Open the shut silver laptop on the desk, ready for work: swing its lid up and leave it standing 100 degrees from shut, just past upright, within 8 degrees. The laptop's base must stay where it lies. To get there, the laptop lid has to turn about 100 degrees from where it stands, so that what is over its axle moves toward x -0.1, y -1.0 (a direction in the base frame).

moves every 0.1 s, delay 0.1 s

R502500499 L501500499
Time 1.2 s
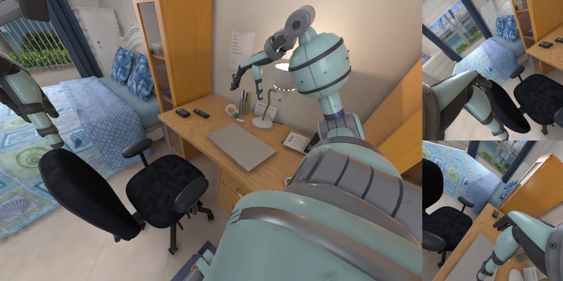C541 R531548374501600501431500572096t515488623i521606624m504606625r487607622e597561329 L427537301499600499570500429096t515512623i521394624m504394625r487393622e391500223

Lt507496501i500497499m500499500
R501499498 Lt537473501i501491496m500491499r500496499
Lt557443487i503475486m500478495r498487495
Lt549419466i505470479m500462483r496472485
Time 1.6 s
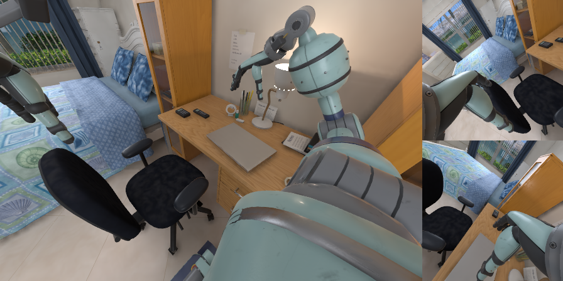C541 R531548374501600500431500572096t515488623i521606624m504606625r487607622e597561329 L427537301500600499570500429094t540497625i522389622m504388625r487390621e391500223

Lt509414453i504473478m500465480r496470480
Lt485440464m500479484
Lm501492491r499490491
L501499498t488490496r499495495
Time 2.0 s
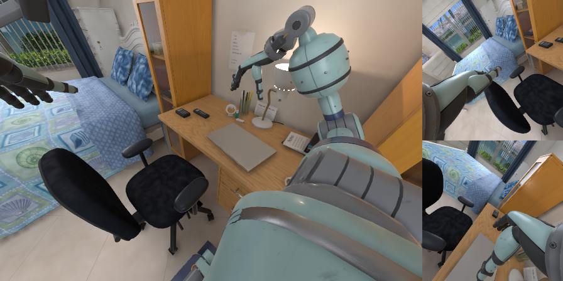C541 R531548374501600500431500572096t515488623i521606624m504606625r487607622e597561329 L427537301500600499570500429031t563401576i526361602m504348604r483357600e391500223

Lt492496499i501496495m500498498
Rt507504501i500503499m500501500 Lt495498500i501497496
Rt537527501i501509496m500509499r500504499 Lt498498499
Rt557557487i503525486m500522495r499513495
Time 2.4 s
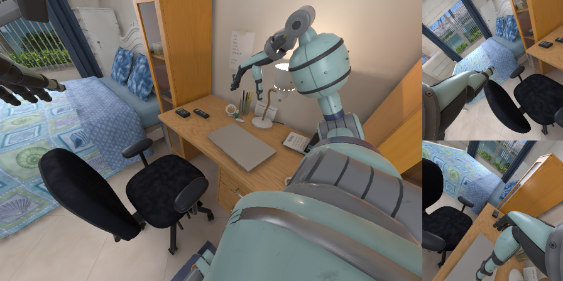C541 R531548374501600500431500572096t528495625i521609623m504609625r487608621e597561329 L427537301500600499570500429028t556397575i526360601m504346602r482355597e390500223

Rt549581466i505530479m500538483r497528485 Li500497496
Rt509586453i504527478m500535479r496530480 Lt497499500
Rt485560464
Ri501505494m501508492r498509492 Lt501500500
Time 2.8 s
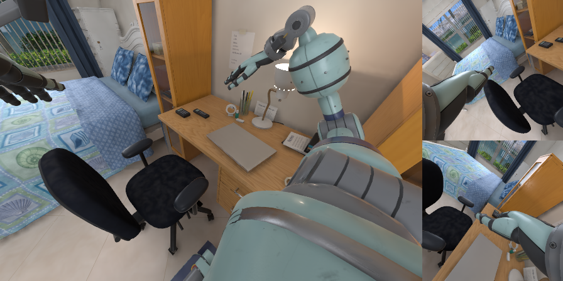C541 R531548374501600500431500572036t570593580i526638603m504650605r484640602e597561329 L427537301500600499570500429027t554396574i526360601m504346602r482355597e390500223

Rt489509496i500499500m501501498
Ri499483509m500489509r500496504
Rt502498502i498461509m500464517r502476513
Rt501497503i498451499m500447510r503453512 Lt499500500
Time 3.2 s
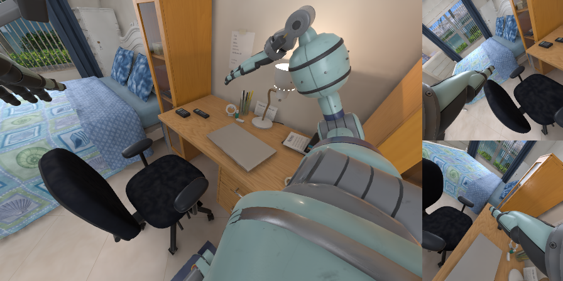C541 R531548374501600500431500572019t559601576i525627612m504644609r483639603e597561329 L427537301500600499570500429028t557396574i526360601m504346602r482355597e390500223

Rt507494503i499464491m500450497r503450503
Rt505496501m500470492r502465494 Lt500499500
Rt503497501i500494497 Lt499499500
Rm500496499r500493496 Lt499499500
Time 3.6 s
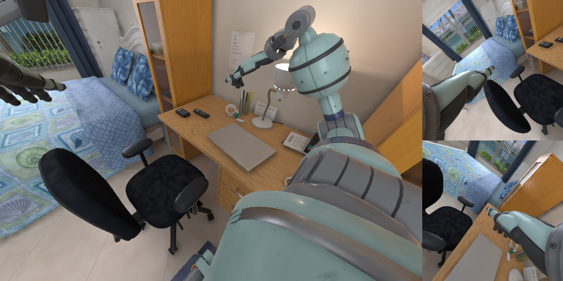C541 R531548374501600500431500572000t565596579i523582605m504587612r487583609e597561329 L427537301500600499570500429028t556396574i526360601m504346602r482355597e390500223

Lt498500500
R501502499 L502501499
R501508499e501499502 L502507499t501500500e498514503
R501515498e501507502 L501515499e498522503
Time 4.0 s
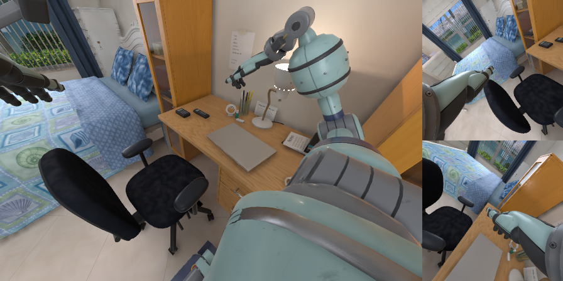C541 R531549374501600501431500572000t565596580i523580605m504585611r487579606e597561329 L427537301500600499570500429028t554396574i526360601m504346602r482355597e390500223

R501522498e501513502 L501523499t501500500e498528503
R501524499e501515501 L501524499e498528503
R501521499e501513502 L501521499e498527503
R501519498e501511502 L501519499e498525503
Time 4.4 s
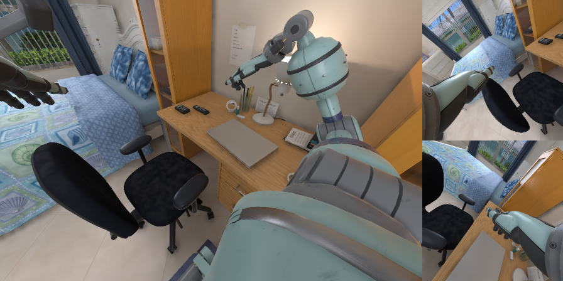C541 R531550374501600500431500572000t565595580i523580605m504585611r487579606e596562328 L427539301500600499570500429028t556396574i526360601m504346602r482355597e390500223

R501516498e502508502 L502516499e499523503
R501516499e502509502 L502516499e499524502
R502519499e501511502 L501519499e499526502
R501520499e501512502 L501519499e498526502
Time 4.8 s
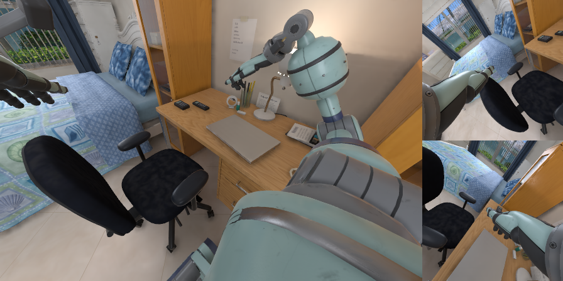C541 R531550374501600500431500572000t565595580i523580605m504585611r487579606e596561329 L427538301500600499570500429028t556396574i526360601m504346602r482355597e390500223

R501515498e501508503 L501515499e499524502
R501507498e502500503 L501508499e500517502
hold
hold
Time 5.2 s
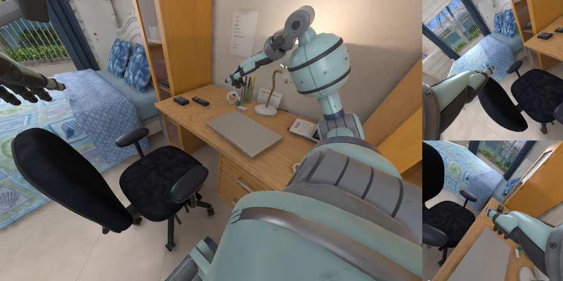C541 R531548374501600500431500572000t565595580i523580605m504585611r487579606e597560329 L427536301500600499570500429028t556396574i526360601m504346602r482355597e390500223

hold
hold
R501501500500501500500 L502501500
R501505508501504500500 L505505503498504499500
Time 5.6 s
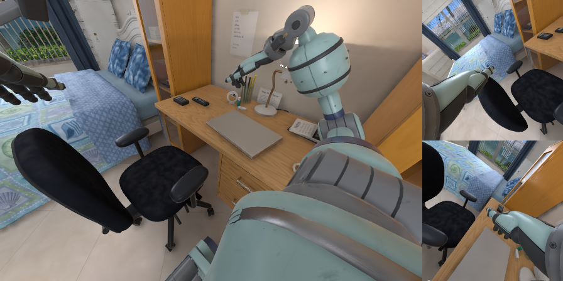C541 R531548374501600500431500572000t565595580i523580605m504585611r487579606e597561329 L427536301500600499570500429028t556396574i526360601m504346602r482355597e390500223

R500511517502508499500 L509510508496509498500
R500517527503513498500 L513516513495513497500
R502521533504516498500 L517521516494516497500
R504522533504517498500 L518523517494517497500
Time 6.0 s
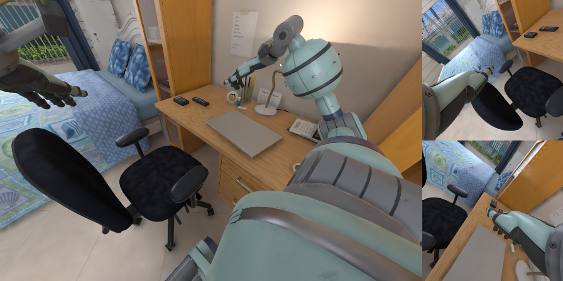C541 R531555386504600504445499584000t565595580i523580605m504585611r487579606e597561329 L432543307503600491556491417028t556396574i526360601m504346602r482355597e391505229

R506522530504517498500 L519523516495518496500
R508522528505518498500 L520523515496518495500
R509521526505517498500 L521522515497518496500
R511521524505517498500 L522523514497518496500
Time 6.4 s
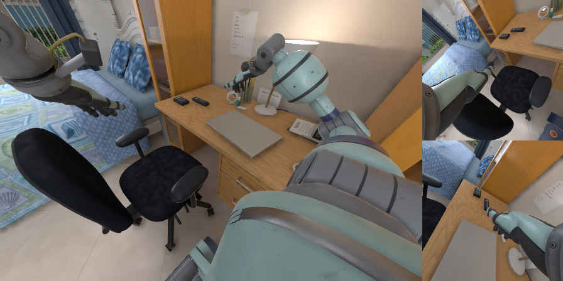C541 R533564398508599507466496594000t565595580i523580605m504585611r487579606e597560329 L439552313505599484534483407028t556396574i526360601m504346602r482355597e392512235

R513520521505517498500 L522524514498518495500
R514520517504517498500e501476505 L524525513499518495500
R515519515504517497500 L525525512500518495500
R517519512504517497500 L525525512501518495500
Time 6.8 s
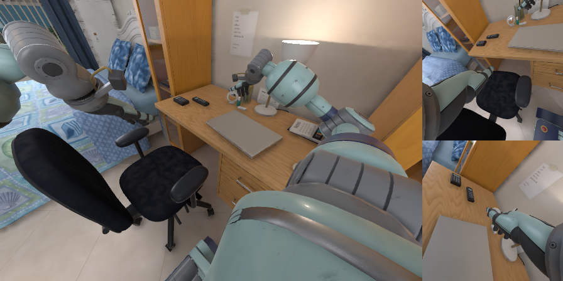C541 R539573408514599511492491599000t565595580i523580605m504585611r487579606e598557329 L449563319507598479506478402028t556396574i526360601m504346602r482355597e394521242

R519519510505517498500 L527526512501519495500e508526514
R520520507505517498500 L528527511502518495500
R521519504504517498500e498470507 L528527511504517495500
R523517501504517498500e497466508 L530527510505518494500
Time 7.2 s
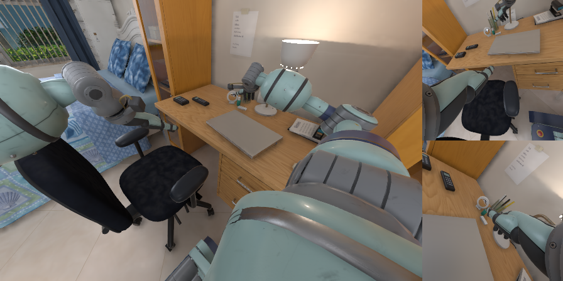C541 R547581413520597512518484597000t565595580i523580605m504585611r487579606e598555329 L461575324508597479477481405028t556396574i526360601m504346602r482355597e398531248

R524517499504517497500e497461508 L530528509505517494500
R525518496504517497500e495460509 L532529508506517494500
R527516494504517498500e493461509 L533528509507517494500
R528515490504517498500e493464508 L535528508509516494500e515524510
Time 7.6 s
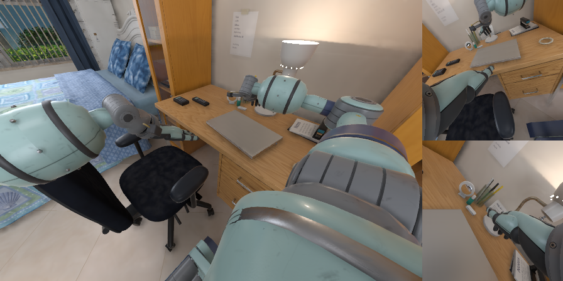C541 R557591414528595511545477586000t565595580i523580605m504585611r487579606e598547331 L476590330513598485448494415028t556396574i526360601m504346602r482355597e405547254

R529515487504517498500e492467508 L535529507510515494500e515523508
R530515484504518497500e493471509 L536528507511515494500
R530515482504518497500e492474509 L537528506511514494500
R529516481504517498500e491477508 L538528505512513494500
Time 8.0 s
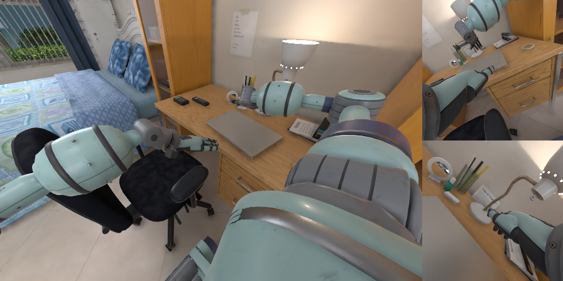C541 R567598410534594509566470569000t565595580i523580605m504585611r487579606e598544331 L492602334519598497430511429028t556396574i526360601m504346602r482355597e412557258

R529515480504517498500e491478510 L540527505514512494500
R529515477504517497500 L540526504514511495500
R528514476504516497500 L539524504514510495500
R523510480503513498500 L531518503512507496500
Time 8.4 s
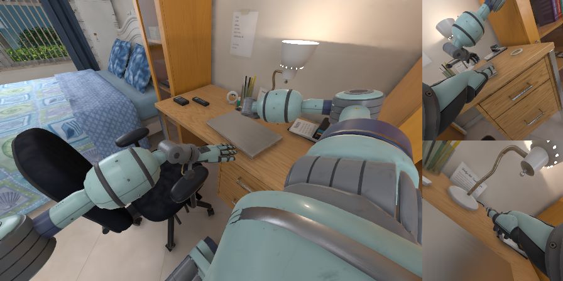C541 R577607402539592506580463548000t565595580i523580605m504585611r487579606e598544331 L510614337529595512421531447028t556396574i526360601m504346602r482355597e423572259

R517506485501509499500 L521511501509504497500
R510499491 L510504499
R507496494500501500500
hold
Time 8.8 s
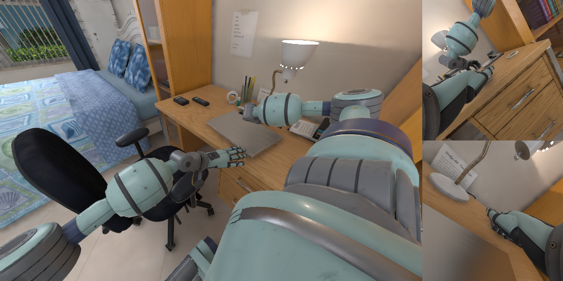C541 R580609399540592504583462541000t565595580i523580605m504585611r487579606e598544331 L515617338532593519420537453028t556396574i526360601m504346602r482355597e427577259

hold
hold
hold
R506496495 L501498498
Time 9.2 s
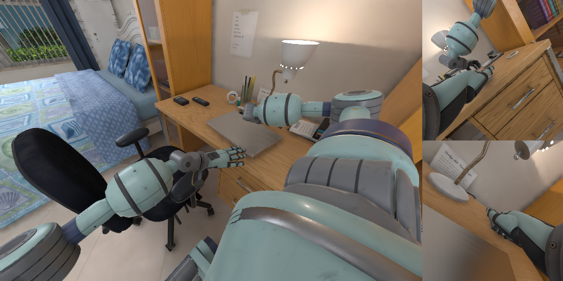C541 R580609399540592503583462541000t565595580i523580605m504585611r487579606e598544331 L515617338532593519420537453028t556396574i526360601m504346602r482355597e427576259

R506495494 L501498497
hold
hold
L501499498
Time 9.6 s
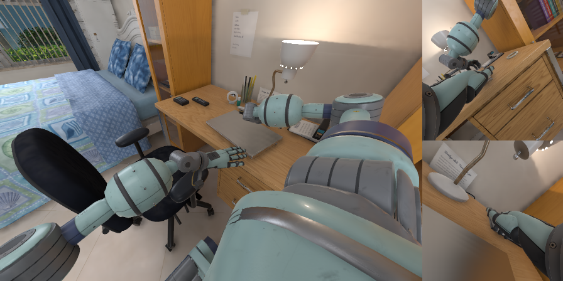C541 R581609398540592503583462541000t565595580i523580605m504585611r487579606e598546330 L515617337532593518420537453028t556396574i526360601m504346602r482355597e426576259

R506498496500499500500 L501501498
R506500496500497500500 L502503498
R506501496500497500500 L502504498
R506502496501497500500 L502504498
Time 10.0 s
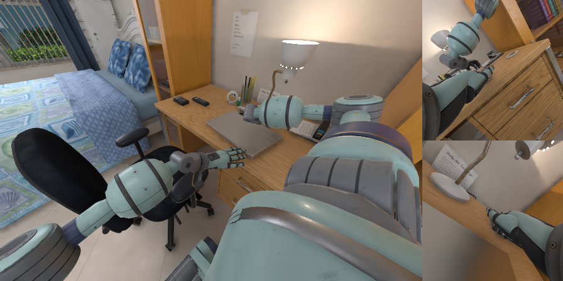C541 R581610399540592504582462543000t565595580i523580605m504585611r487579606e599547330 L515618337532593518420537453028t556396574i526360601m504346602r482355597e426577258

R506502496501497500500 L501504499
R505502496500496500500 L501505499
R505501496500496500500 L501505498
R505501496500497500500 L502504498
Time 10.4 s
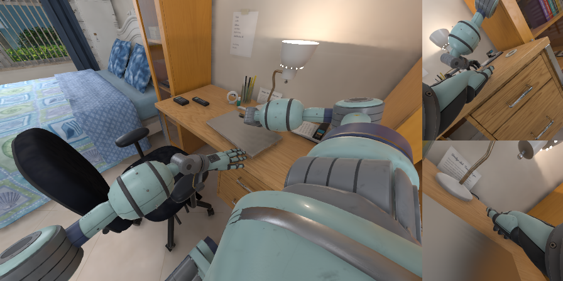C541 R581613399540591507580461547000t565595580i523580605m504585611r487579606e600549329 L516621337532593518420537453028t556396574i526360601m504346602r482355597e427579258

R505502496500497500500 L502504498
R505501496501497500500 L502504498
R506501496501497500500 L501503499
R506501496
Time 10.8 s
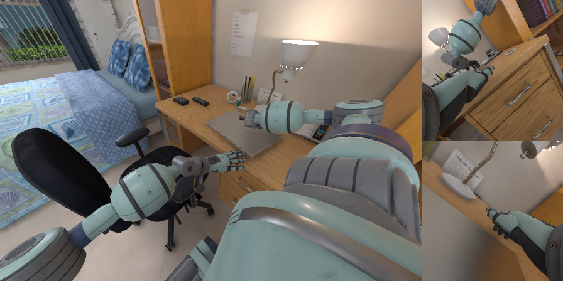C541 R581615400540591509578461549000t565595580i523580605m504585611r487579606e600550328 L516623337532593518420537453028t556396574i526360601m504346602r482355597e428580258

R505501496
R505500496e485472516
R506500495e486475512
R507501494e487477513
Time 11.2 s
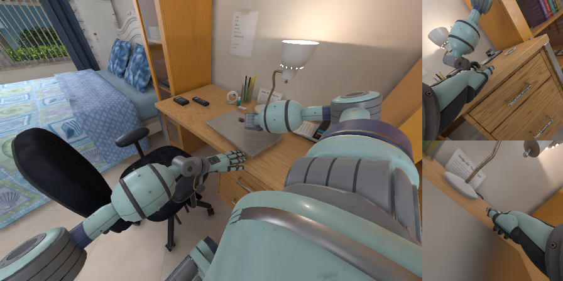C541 R581617400541591509577460550000t565595580i523580605m504585611r487579606e598545331 L516623338532593518420537453028t556396574i526360601m504346602r482355597e429580258

R507500495e485477514
R506500496e483479515
R505500496
R505496497500500500500e490491508
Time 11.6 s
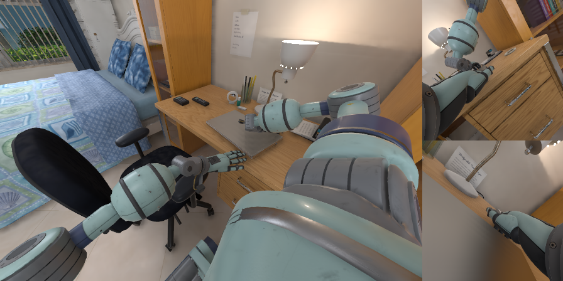C541 R581619400541591510577460550000t565595580i523580605m504585611r487579606e596541334 L516623338532593519420537453028t556396574i526360601m504346602r482355597e429580258

R505495497m501498501e494495505
hold
L501498498
hold
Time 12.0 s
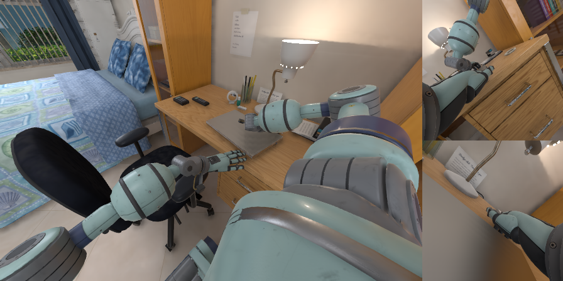C541 R581619400541591510577460549000t565595580i523580605m505585611r487579606e596542332 L516622338532593518420537453028t556396574i526360601m504346602r482355597e428580258

hold
R503496494m500498500 L502506499
R501495492 L502511500
R500495492 L504509501
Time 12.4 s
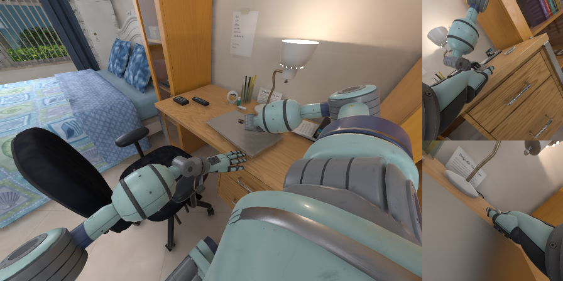C541 R580618399541591510577460549000t565595580i523580605m505584611r487579606e597543332 L516625338532593518420537453028t556396574i526360601m504346602r482355597e429581257

R501494493m500499499 L507504502
R501494494 L507502503
R501495494m500501500 L505500502
R502495495 L504499501
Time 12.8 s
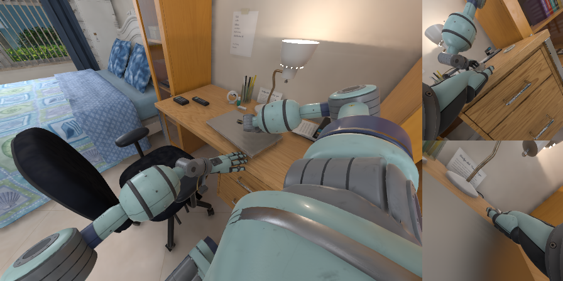C541 R578618397541591509577460550000t565595580i523580605m505583611r487579606e596542332 L518627339532593518420537453028t556396574i526360601m504346602r482355597e432582258

R503495495r500499499 L503498500
hold
R504495496r500497499
Rr500496499
hold
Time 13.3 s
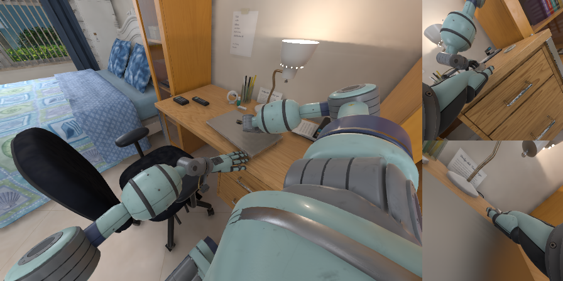C541 R578618397540591509577461550000t565595580i523580605m505584611r487581606e596542333 L519627340532593518420537453028t556396574i526360601m504346602r482355597e433582259

Rr500495498 L501499498
L503499499
Rr501495498 L504499500
L505499501
